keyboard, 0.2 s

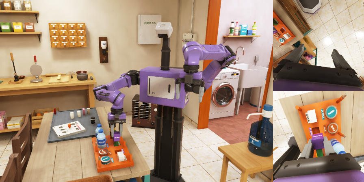R -114 564 1047, -4 100 -8, -96 -6 -28, 35. L 243 304 912, 0 100 0, 90 0 -44, 94. Base. Camera 1534, 0 29 96, 100 0 0

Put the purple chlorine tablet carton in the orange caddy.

R> d4 f31 s4 j1 x2
